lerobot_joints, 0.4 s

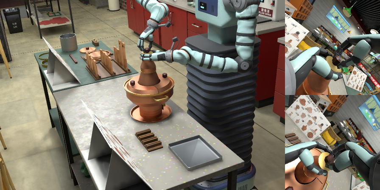R joints 86 35 -86 112 76 -94 125, 430 1 1123, 0 0 -100, 99 11 0, 16, tips 12 24 104, 18 55 105, 3 52 103. L joints 1 10 -26 111 40 -27 77, 430 -1 1103, 25 -97 -4, -96 -25 9, 50, tips 12 -9 105, 17 -70 105, 4 -72 105. Torso joints 428. Base. Camera 1073 1561 1687, -32 -84 -44, -92 39 -7
{"right_j1.pos": 86.1, "right_j2.pos": 34.6, "right_j3.pos": -86.2, "right_j4.pos": 111.9, "right_j5.pos": 76.5, "right_j6.pos": -93.9, "right_j7.pos": 125.0, "right_grip.pos": 20, "right_thumb_x.pos": 12.1, "right_thumb_y.pos": 24.4, "right_thumb_z.pos": 103.9, "right_index_x.pos": 17.9, "right_index_y.pos": 54.9, "right_index_z.pos": 105.0, "right_middle_x.pos": 3.0, "right_middle_y.pos": 51.7, "right_middle_z.pos": 102.5, "left_j1.pos": 1.2, "left_j2.pos": 10.0, "left_j3.pos": -26.1, "left_j4.pos": 110.6, "left_j5.pos": 40.1, "left_j6.pos": -26.8, "left_j7.pos": 77.0, "left_grip.pos": 61, "left_thumb_x.pos": 11.8, "left_thumb_y.pos": -8.9, "left_thumb_z.pos": 104.6, "left_index_x.pos": 17.5, "left_index_y.pos": -70.5, "left_index_z.pos": 105.3, "left_middle_x.pos": 3.8, "left_middle_y.pos": -71.6, "left_middle_z.pos": 105.0, "t1.pos": 428.5, "forward.pos": 0.0, "left.pos": 0.0, "turn_left.pos": 0.0}

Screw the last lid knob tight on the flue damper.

{"right_j1.pos": 86.8, "right_j2.pos": 33.5, "right_j3.pos": -86.7, "right_j4.pos": 111.1, "right_j5.pos": 78.1, "right_j6.pos": -96.3, "right_j7.pos": 129.0, "right_grip.pos": 2, "right_thumb_x.pos": 20.8, "right_thumb_y.pos": 53.5, "right_thumb_z.pos": 90.7, "right_index_x.pos": 16.7, "right_index_y.pos": 34.2, "right_index_z.pos": 96.2, "right_middle_x.pos": 3.2, "right_middle_y.pos": 48.5, "right_middle_z.pos": 101.4, "left_j1.pos": 0.9, "left_j2.pos": 10.0, "left_j3.pos": -26.0, "left_j4.pos": 110.8, "left_j5.pos": 40.0, "left_j6.pos": -26.9, "left_j7.pos": 77.0, "left_grip.pos": 43, "left_thumb_x.pos": 12.8, "left_thumb_y.pos": -27.0, "left_thumb_z.pos": 102.5, "left_index_x.pos": 16.7, "left_index_y.pos": -55.9, "left_index_z.pos": 103.5, "left_middle_x.pos": 3.9, "left_middle_y.pos": -64.5, "left_middle_z.pos": 104.0, "t1.pos": 428.4, "forward.pos": 0.0, "left.pos": 0.0, "turn_left.pos": 0.0}
